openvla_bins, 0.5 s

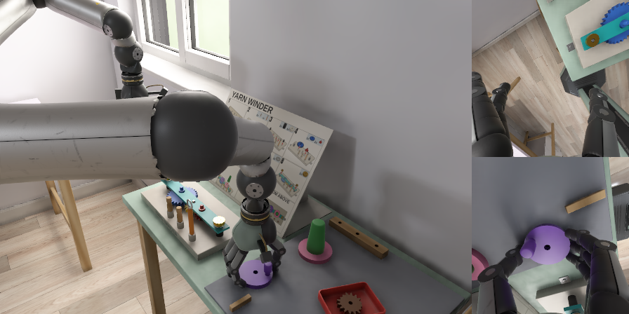R 39 250 802, 0 88 47, -96 13 -26, 71, tips 0 -50 145, 23 31 147, 0 39 147, -23 33 147. L -294 -83 1111, 0 88 47, 9 47 -88, 126, tips 0 76 145, 23 -103 129, 0 -74 147, -23 -102 129. Base. Camera 1422, -1 -88 -47

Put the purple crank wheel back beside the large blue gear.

128 128 128 128 128 128 102 128 150 124 128 115 126 128 115 126 128 116 127 128 128 128 128 128 128 255 128 128 128 128 128 128 128 128 128 128 128 128 128 128 128
